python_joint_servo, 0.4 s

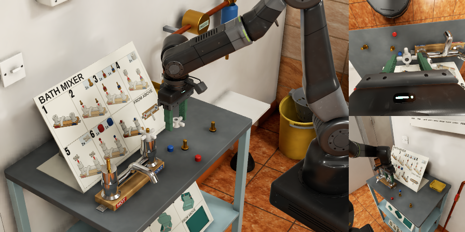R joints -43 27 92 0 61 33, 425 254 154, 0 0 -100, -18 98 0, 57. Torso joints 470. Base. Camera -501 1161 1046, 59 -58 -56, -70 -72 0
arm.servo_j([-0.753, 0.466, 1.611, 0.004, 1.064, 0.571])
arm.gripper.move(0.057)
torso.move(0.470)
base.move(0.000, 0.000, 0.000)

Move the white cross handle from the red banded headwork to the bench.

arm.servo_j([-0.597, 0.478, 1.804, -0.002, 0.860, 0.418])
arm.gripper.move(0.047)
